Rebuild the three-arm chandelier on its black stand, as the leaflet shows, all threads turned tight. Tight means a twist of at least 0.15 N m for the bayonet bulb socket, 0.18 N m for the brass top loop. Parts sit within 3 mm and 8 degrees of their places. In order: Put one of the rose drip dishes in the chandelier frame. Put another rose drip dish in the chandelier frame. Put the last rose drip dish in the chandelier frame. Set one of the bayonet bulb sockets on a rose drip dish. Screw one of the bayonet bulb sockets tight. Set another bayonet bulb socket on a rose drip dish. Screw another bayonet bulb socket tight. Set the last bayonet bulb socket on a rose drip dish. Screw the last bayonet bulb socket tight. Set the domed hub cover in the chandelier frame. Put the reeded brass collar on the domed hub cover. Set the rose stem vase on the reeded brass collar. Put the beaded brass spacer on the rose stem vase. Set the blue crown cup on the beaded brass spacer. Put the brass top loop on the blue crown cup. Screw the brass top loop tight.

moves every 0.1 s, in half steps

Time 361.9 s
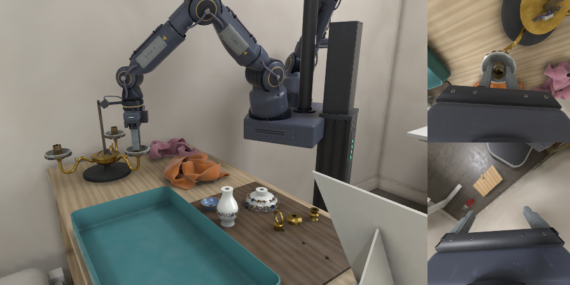C517 R632523661500600500400500502110e619443588 L434577494500600500489500599028e493468485

L503498500500500500513
hold
L503500500500498500500
hold
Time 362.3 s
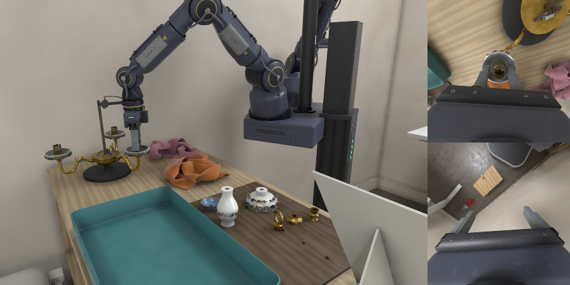C517 R632523661500600500400500502110e619443588 L434577493500600500489500599041e494468485

L502500501500492500500
L500498503500452500500
L500498503500410500500
L502498501500390500500
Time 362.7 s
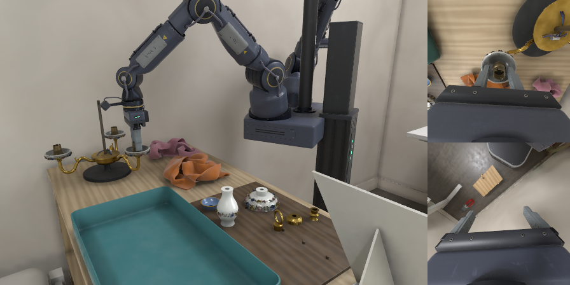C517 R632523661500600500400500502110e619443588 L434578493500600500447500585041e493467487

L500498500500388500500
L500498500499386502500
L502498501499386502500
L502498501500384500500
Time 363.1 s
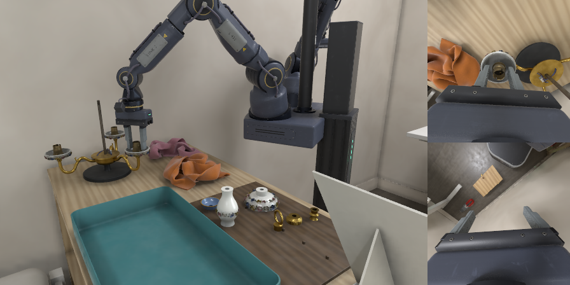C517 R632523661500600500400500502110e619443588 L434578493500600500401500516041e491465492

L503498500500384500500
L503498500500388500500
L502498501500388500500
L500498500500388500500
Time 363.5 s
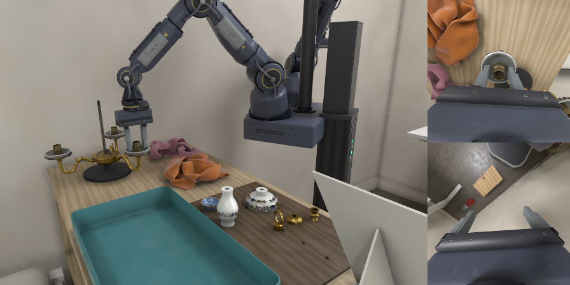C517 R632523661500600500400500502110e619443588 L434577493500600500423500436041e490464498

L502500501500386500500
L502500501500388500500
L502498501500386500500
L503498500499388502500
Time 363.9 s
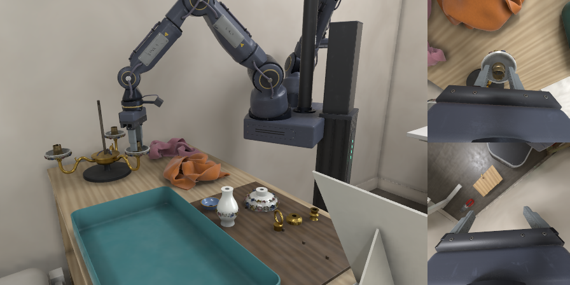C517 R632523661500600500400500502110e619443588 L434577493500600500496500400041e488463504

L503498500500390500500e495498522
L502498501500386500500
L500498500500386500500
L502498501500384500500
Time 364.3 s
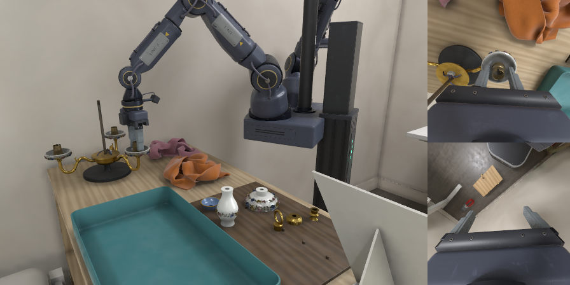C517 R632523661500600500400500502110e619443588 L434577493500600500573500432041e486462509

L502498501500386500500
L502498501499390502500
L501500498499390502500
L503500500500388500500
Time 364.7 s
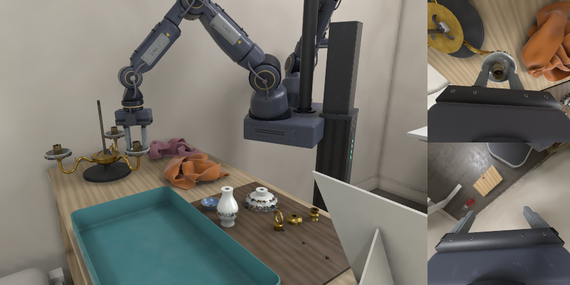C517 R632523661500600500400500502110e619443588 L434578493500600499600500509041e484463517

L502498501500388500500
L502498501500388500500
L500498500499386502500
L500500500499386502500
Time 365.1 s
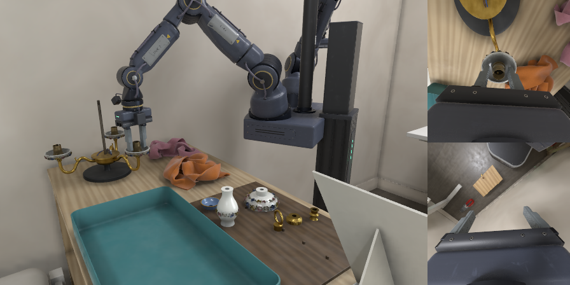C517 R632523661500600500400500502110e619443588 L434577493500600499559500581041e482465525

L502500501500386500500
L503498500502390501500
L503498500499394502500
L503498500500432500500
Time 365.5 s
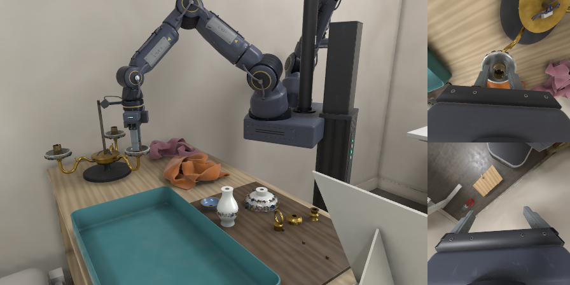C517 R632523661500600500400500502110e619443588 L434577494500600500485500599041e479468533

hold
hold
hold
L502500501500500500460
hold
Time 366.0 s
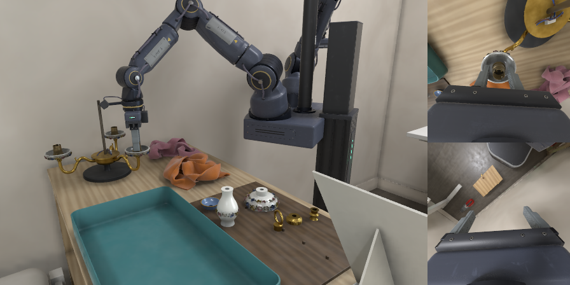C517 R632523661500600500400500502110e619443588 L434578494500600500481500598041e479469534

hold
L501498498
hold
hold
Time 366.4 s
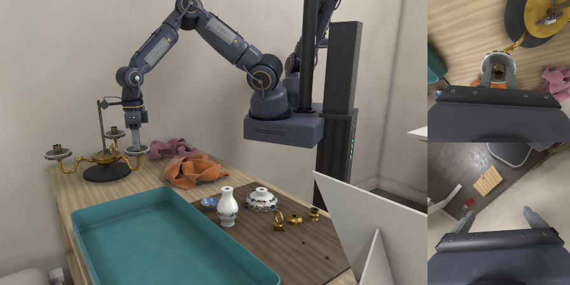C517 R632523661500600500400500502110e619443588 L434578494500600500481500598028e479469534

L501498498500508500500
L503498500500548500500
L503498500500590500500
L503498500500608500500
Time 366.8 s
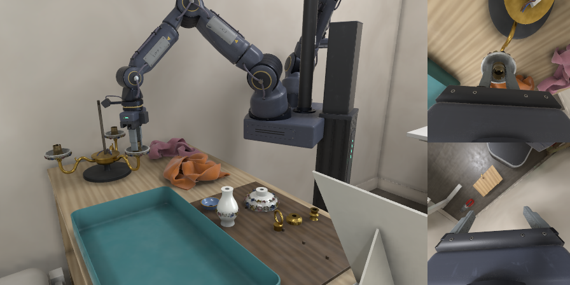C517 R632523661500600500400500502110e619443588 L434578493500600500525500597028e480467530

L503498500500612500500
L503498500500614500500
L503498500500614500500
L503498500500612500500
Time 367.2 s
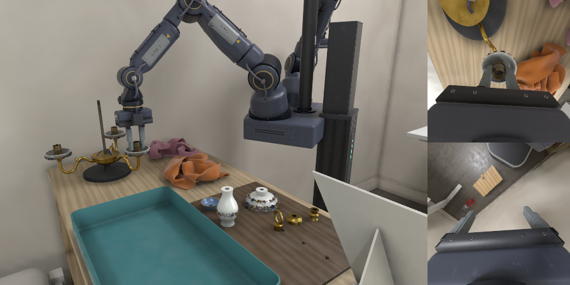C517 R632523661500600500400500502110e619443588 L434578493500600499589500545028e482464522

L503498500500612500500
L503498500500612500500
L503498500501614498500
L503498500501612498500
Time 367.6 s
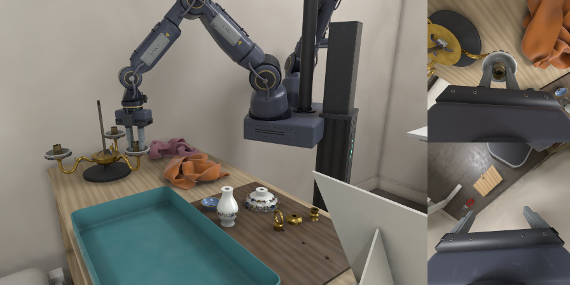C517 R632523661500600500400500502110e619443588 L434578493500600500593500463028e484463515

L504498501501612498500
L504498501500610500500
L504498501500614500500
L504498501498614499500
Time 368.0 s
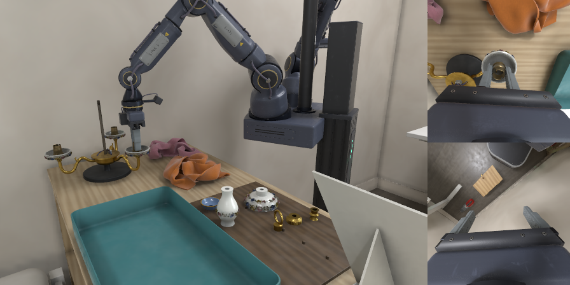C517 R632523661500600500400500502110e619443588 L434578493499600500535500406028e487462508

L504498501500610497500
L504498501500614497500
L506498500500612500500
L504498498500612500500
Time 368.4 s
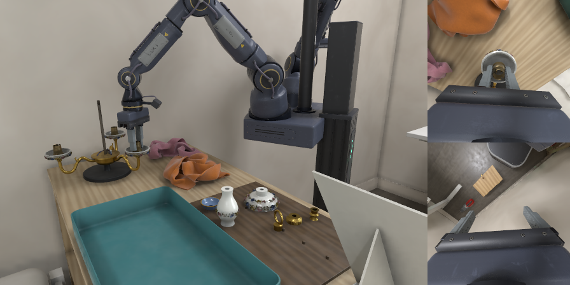C517 R632523661500600500400500502110e619443588 L434578494499600500454499411028e488463502

L504498498498614499500
L504498498498612499500
L504498498500612497500
L504498498500612497500
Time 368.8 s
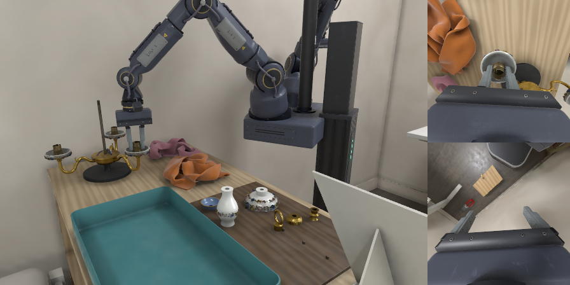C517 R632523661500600500400500502110e619443588 L434578494500600500403500475028e490464496

L504498498500612500500
L504498498500614500500
L504498498500612500500
L503498500500612500500
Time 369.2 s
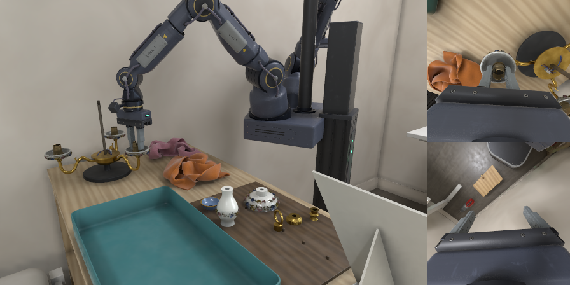C517 R632523661500600500400500502110e619443588 L434578494500600500417500556027e492466491

L503498500498610499500
L501498498498598499500
L501498498500580500500
L501498498500578500500
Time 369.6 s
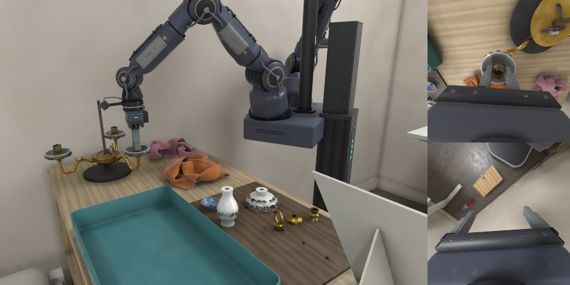C517 R632523661500600500400500502110e619443588 L434578493500600500471500596028e493468486

L503498500500574500500
L503500500500546500500
hold
hold
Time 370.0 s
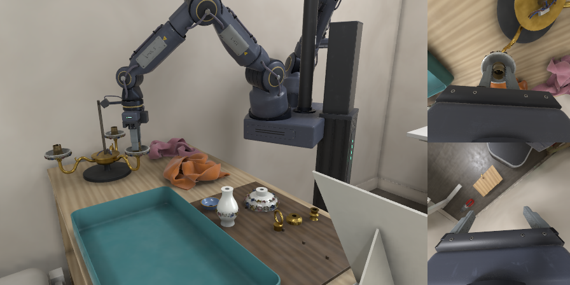C517 R632523661500600500400500502110e619443588 L434577494500600500498500600028e494469484

L503502500498502499513
L503500500
L503500500500500500500
hold
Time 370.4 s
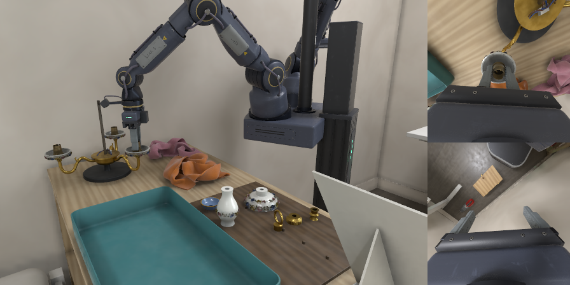C517 R632523661500600500400500502110e619443588 L434577493500600500499500600033e494469484

hold
hold
L502498501500494500500
L502498501500458500500
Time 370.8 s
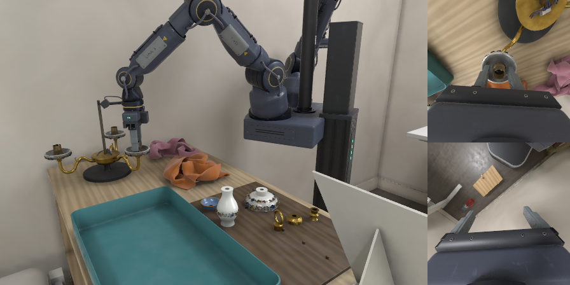C517 R632523661500600500400500502110e619443588 L434578493500600500493500600041e494469484

L502498501500418500500
L500498503500400500500
L500498500500398500500
L500498500500398500500e496492515
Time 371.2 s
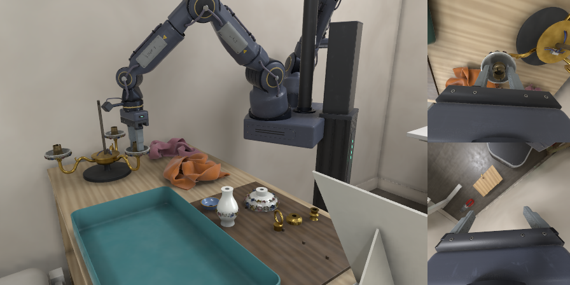C517 R632523661500600500400500502110e619443588 L434578493500600500428500569041e492467489

L502498501499404502500
L502498501499440502500
L502498501500478500500
hold
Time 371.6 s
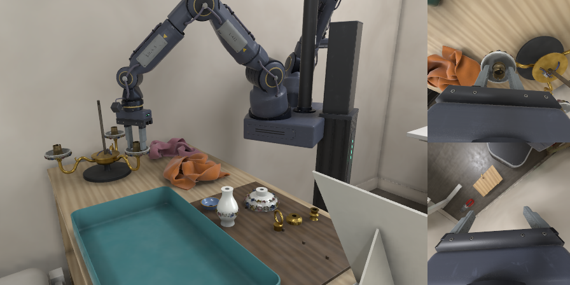C517 R632523661500600500400500502110e619442588 L434578493500600500408500539041e492466491

hold
L503498500500502500460
hold
hold
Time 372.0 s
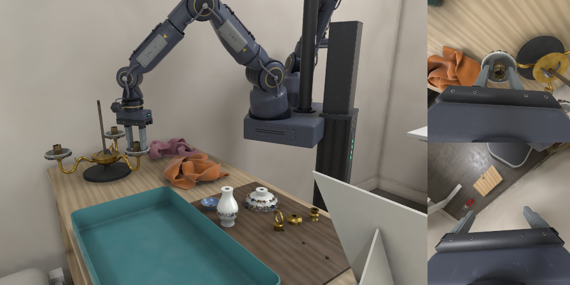C517 R632523661500600500400500502110e619442588 L434578493500600500408500540041e492466491

hold
hold
L503498500
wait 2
L503498500500508500500
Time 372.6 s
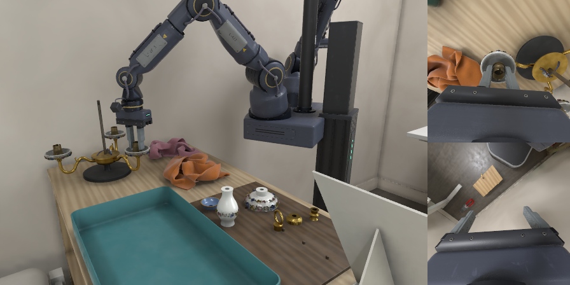C517 R632523661500600500400500502110e619442588 L434578494500600500408500540028e492466491

L503498500500526500500
L503498500500530500500
hold
hold
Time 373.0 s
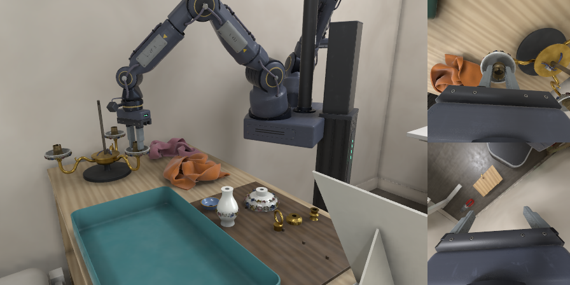C517 R632523661500600500400500502110e619442588 L434577493500600500415500553027e492466490

L503500500500502500500
hold
hold
L503500500498528499500
L503500500498550499500
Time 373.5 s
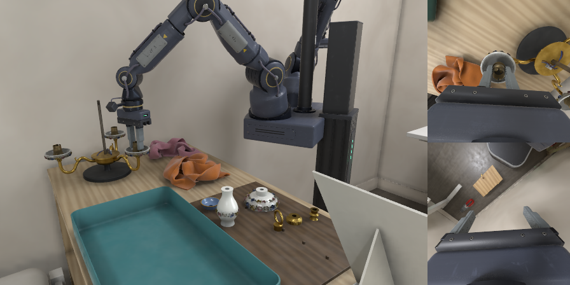C517 R632523661500600500400500502110e619442588 L434577493500600500419500559027e492466489

L504500501500540500500
hold
hold
hold
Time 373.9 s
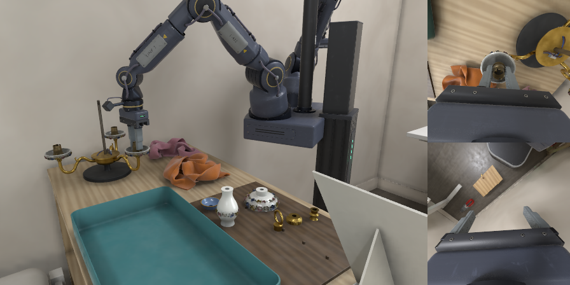C517 R632523661500600500400500502110e619442588 L434577493499600500430500572028e492467488

L504500501500520500500
L504500501498534499500
L503500500498526499500
hold
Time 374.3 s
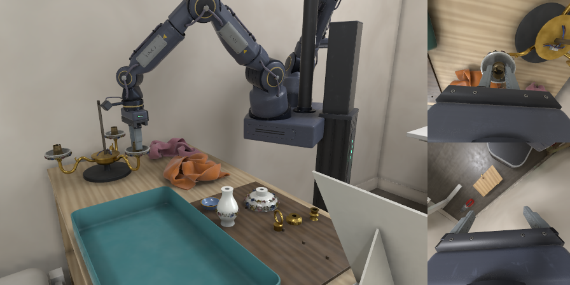C517 R632523661500600500400500502110e619442588 L434577494500600499442500581028e493467488

hold
L503500500500520500500
L503500500501534498500
L503500500501524498500
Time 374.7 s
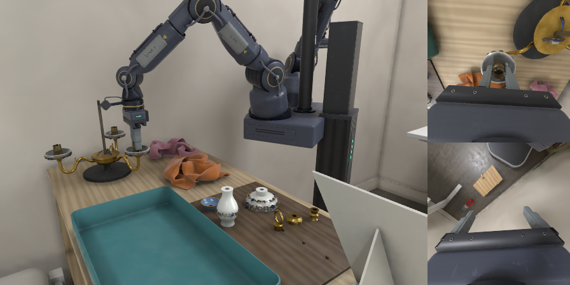C517 R632523661500600500400500502110e619442588 L434577494500600500453500588028e493467487

L503502500500510500500
hold
hold
L503502500500532500500
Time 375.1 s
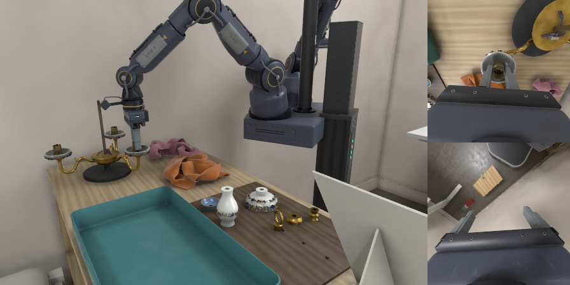C517 R632523661500600500400500502110e619442588 L434577494500600500457500590027e493467486

L503502500500558500500
L503502500500544500500
hold
hold
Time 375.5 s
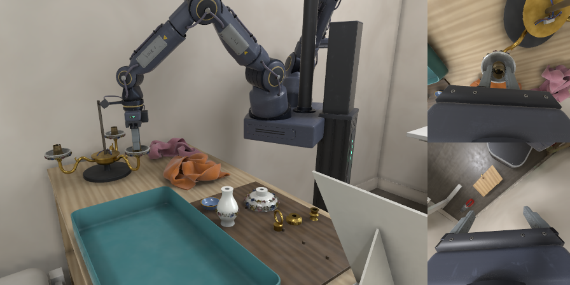C517 R632523661500600500400500502110e619442588 L434577494500600500482500598027e494468485

L501502498498518499500
L501502498498530499500
L503502500500522500500
L503502500
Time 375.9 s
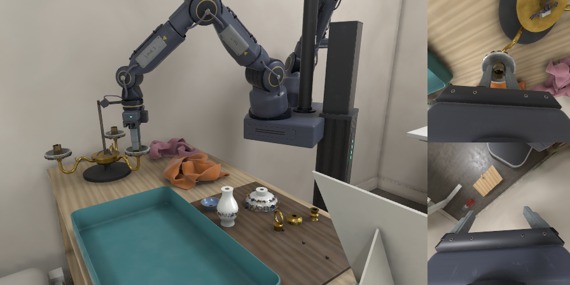C517 R632523661500600500400500502110e619442588 L434577494500600500495500600027e494469484

hold
hold
L503502500498502499518
hold
hold
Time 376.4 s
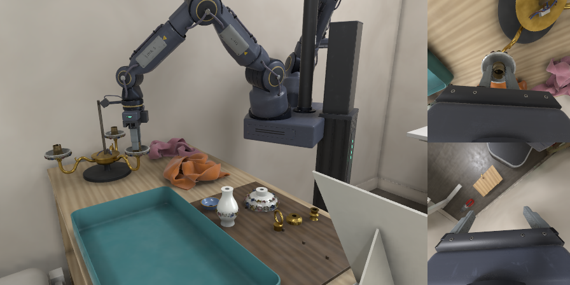C517 R632523661500600500400500502110e619442588 L434577493500600499496501600028e494469484

hold
hold
hold
hold
hold
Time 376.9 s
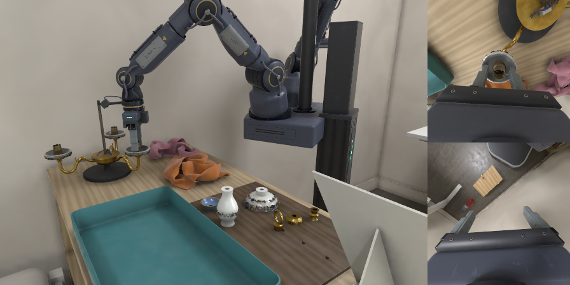C517 R632523661500600500400500502110e619442588 L434578493500600499497501600045e494469484

L502474501502500501500
L503452500502496501500
L512440495500478503500
L525440489499454504500
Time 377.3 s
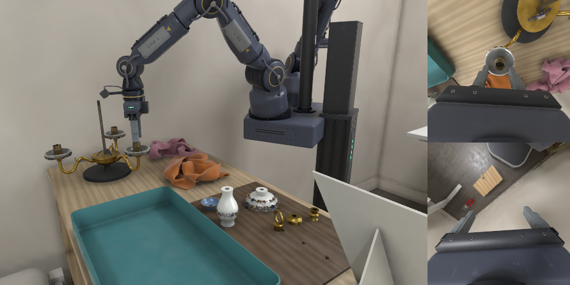C517 R632523661500600500400500502110e619442588 L436568493499600500486500599045e498464485

L538460482498430509500
L548486480497412510500
L551498477495404509500
L552498476494404508500
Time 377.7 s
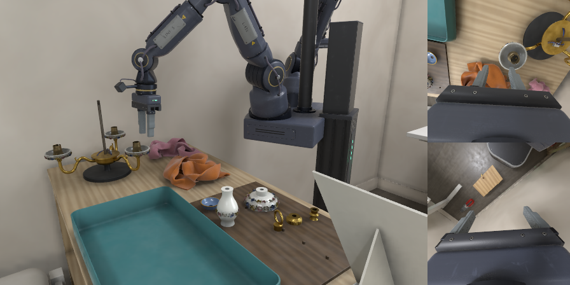C517 R632523661500600500400500502110e619442588 L446565488494600494428500570045e507455490

L554500472491402505500
L555500475489404504500
L555498475489402504500
L555498475489404501503
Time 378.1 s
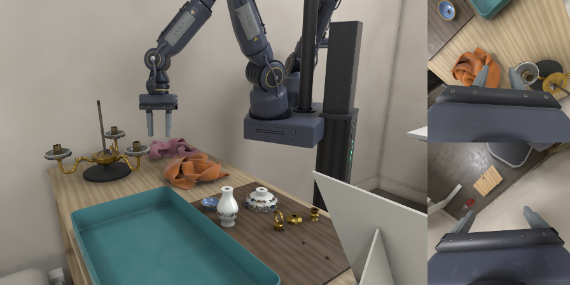C517 R632523661500600500400500502110e619442588 L457564482499599483400500505045e511450495

L559500474488402498500
L559498476488402495500
L559498479490402494500
L561498480490400494500e498504496
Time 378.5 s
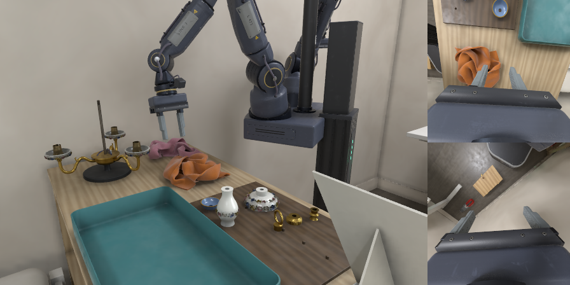C517 R632523661500600500400500502110e619442588 L470564477516597481423500437048e511449497

L561500480492404491500
L559498482493404489500
L557498485496404489500
L556498487497404487500
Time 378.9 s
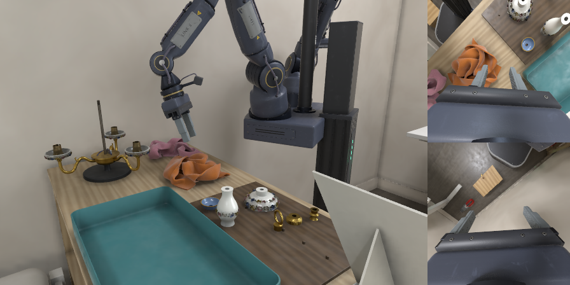C517 R632523661500600500400500502110e619443588 L483564474533594495485501401048e511450496

L556498487499406489500
L554500488502406488500
L552498488505404488500
L549498489506404490503
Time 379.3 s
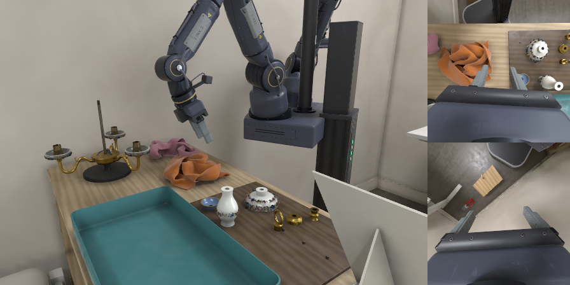C517 R632523661500600500400500502110e619443588 L494564471535591523554501416048e511451493

L546498489508406491500
L547498487509404492500
L546498486511404493500
L543498486511404496500
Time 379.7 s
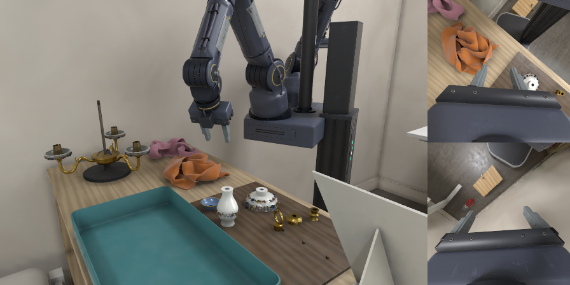C517 R632523661500600500400500502110e619443588 L504564468513587548596500473051e512453488

L540498484510402498500e523506472
L539498481511404499500
L539498478512406502500
L539498475512404505500
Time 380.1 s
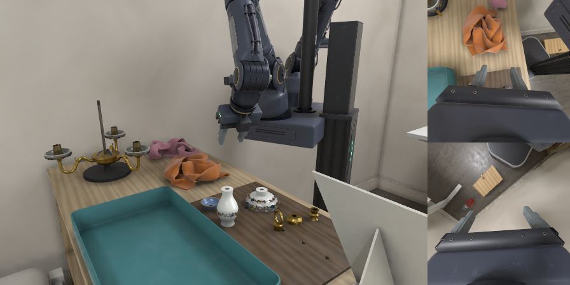C517 R632523661500600500400500502110e619443588 L512564464476582552590500543051e517454482

L537496474509404508500
L540498471506402508500
L541498469506406508500
L541498467505404509500
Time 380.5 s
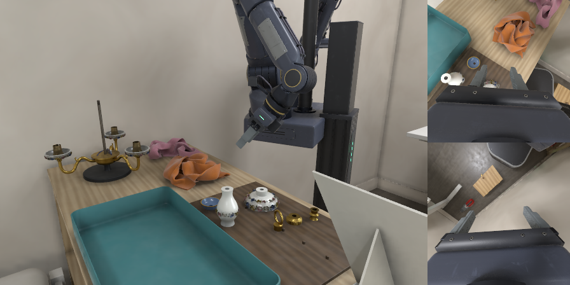C517 R632523661500600500400500502110e619443588 L521563457441577525539500592051e522456477

L542498465504404511500
L549504463501404511503
L549524463498408512500
L547546466497414510500e509552440
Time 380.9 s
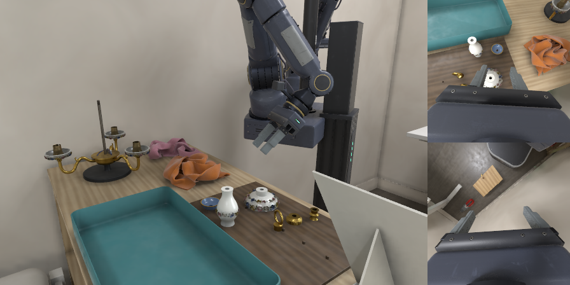C517 R632523661500600500400500502110e619443588 L531567449433571479470499595051e527459471

L533568476498440506500e504576427
L520582485497464503500
L509572495
L502550501498496499500
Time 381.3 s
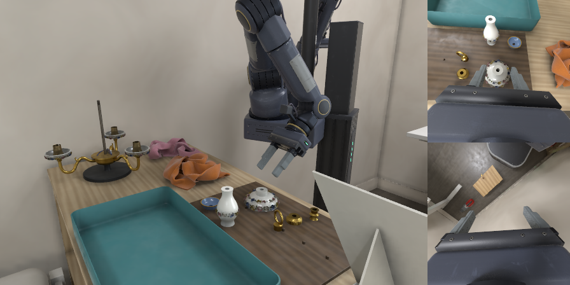C517 R632523661500600500400500502110e619442588 L535582446438569463449499586054e529476457

L499526502
L499508502500500500500
hold
hold
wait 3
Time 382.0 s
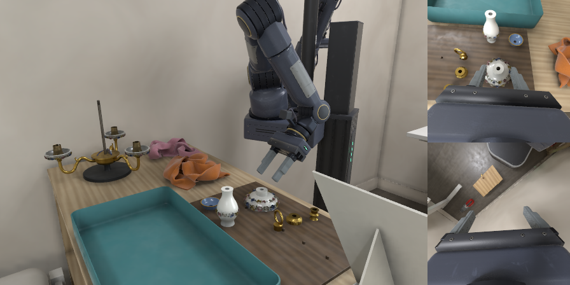C517 R632523661500600500400500502110e619442588 L535584446438569463448500586054e529479455

L497498503
hold
hold
hold
L493512499
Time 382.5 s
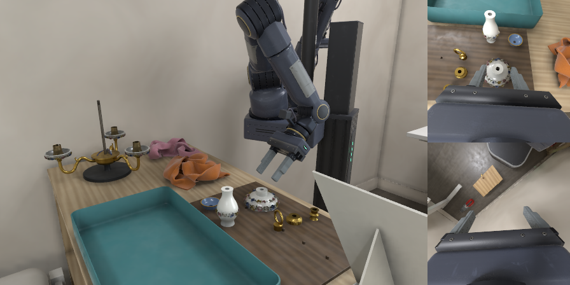C517 R632523661500600500400500502110e619442588 L535584446438569463448500586054e529479455

L487524494
L482534493
L481538492
L484536492
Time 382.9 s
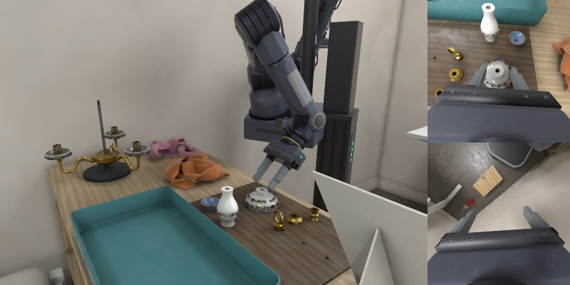C517 R632523661500600500400500502110e619442588 L532591445438569463449500586054e527485452

L488526495
L493514499
hold
hold
